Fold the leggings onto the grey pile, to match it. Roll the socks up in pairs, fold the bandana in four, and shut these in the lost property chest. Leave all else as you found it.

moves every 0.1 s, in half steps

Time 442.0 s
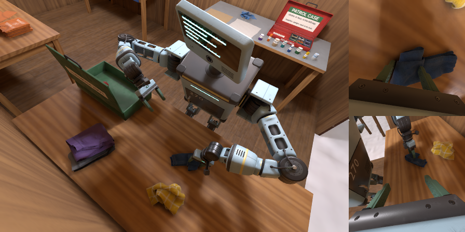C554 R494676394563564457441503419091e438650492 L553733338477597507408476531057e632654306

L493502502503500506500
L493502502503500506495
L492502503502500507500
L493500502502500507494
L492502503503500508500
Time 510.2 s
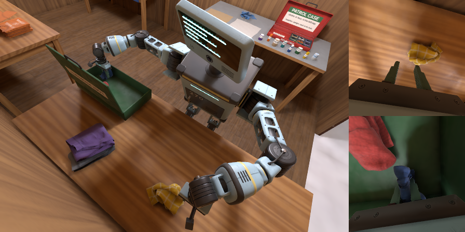C554 R392729500508600494419510558015e461659522 L533684279500600500418500558039e604634308

R506510497
R504508498
R501504499
R501502499
hold
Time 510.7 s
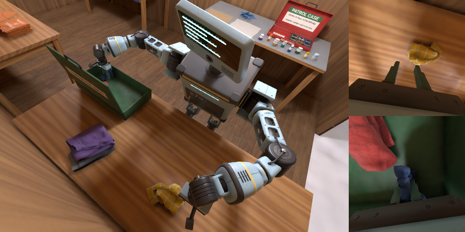C554 R393731500508600494419510558015e461659523 L533684279500600500418500558039e604634308

hold
R500500500499500499509
hold
R500500500500500500512
hold
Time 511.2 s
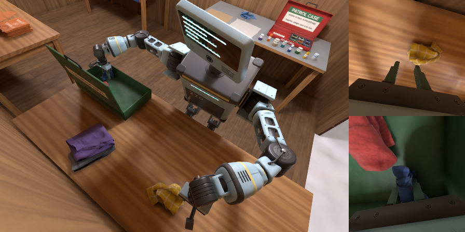C554 R393731500508599494419511557030e461659523 L533684279500600500418500558039e604634308

R499498501500500500514
hold
hold
hold
R501500499500500500512
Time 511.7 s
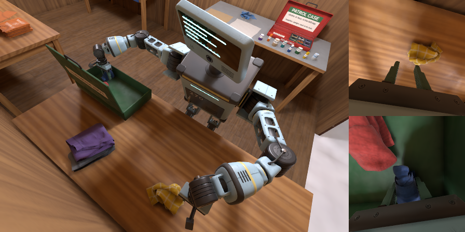C554 R393731500508599494419511557044e461659522 L533684279500600500418500558039e604634308

R500498500
R500496500500500500512
R500496500
R500494500500500500511
R500492500
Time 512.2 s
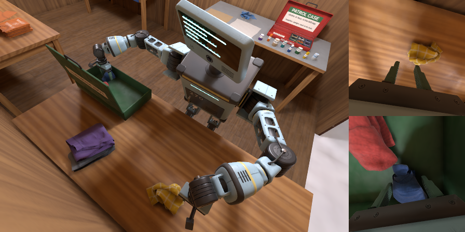C554 R393730500508599494419511557080e461659523 L533684279500600500418500558039e604634308

R500490500
R500482500
R500470500500500500503
R503458500
R501450499
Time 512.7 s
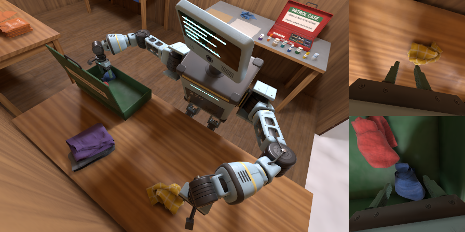C554 R393725500508599494419511557083e462658524 L533684279500600500418500558039e604634308

R501448499
R503450497
R505454494501498501500
R507458493504496504496e507500507
R509462487504496504500e509504505
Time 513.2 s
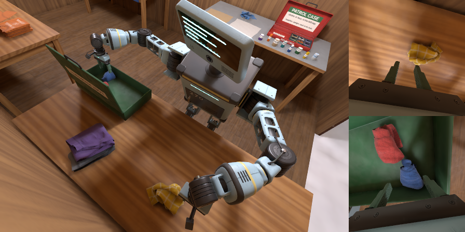C554 R394711499507600495418509556080e463657525 L533684279500600500418500558039e604634308

R513464480502496504496
R517466473502496504500
R522468468504496504497
R524470462504496504500
R525470458502496504497
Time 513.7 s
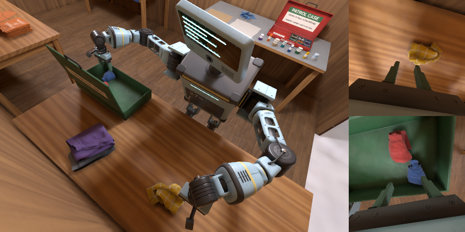C554 R399701491503600498416503554073e465656527 L533684279500600500418500558039e604634308

R528472455502496504500
R530474457503496503500e500502500
R519484471501496501500e497506497
hold
hold
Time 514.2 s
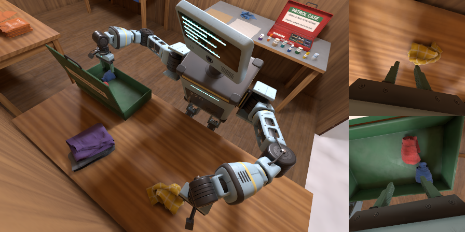C554 R405696483500600500414500551070e466657527 L533684279500600500418500558039e604634308

hold
R512498478497496500500 L490504505499498501500
R524496460493492499500 L479510511499496501500
R528494452493490499500 L474512514499496501500
R527494451493490499500 L475510512497496500500
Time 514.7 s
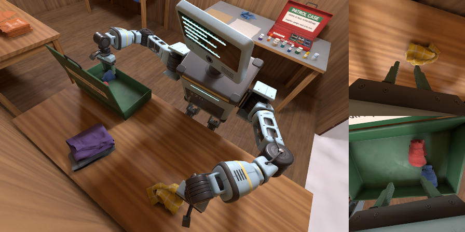C554 R408695476500600496412502547070e465657527 L530685280500600499417500556039e602635308

R528494450490490499500 L476510514497496500500
R528494452490490499500 L476512514499496501500
R530494454491488497500e493506496 L476512514499496501500
R530494454493488499500e493508493 L476510514499496501500e479498505
R530494454493490499500e493506493 L478510512499496501500
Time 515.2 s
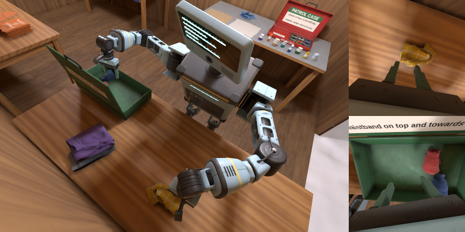C554 R416694463502599489407506537070e464658525 L523688284499600498415501553039e597635309

R530494454490490499500 L476510511499496501500
R530496454491490497500 L478516512497496500500
R530494454491490497500 L478512512497496500500
R531492452492490500500 L476510514
R532494454492490500500 L478512512499496501500
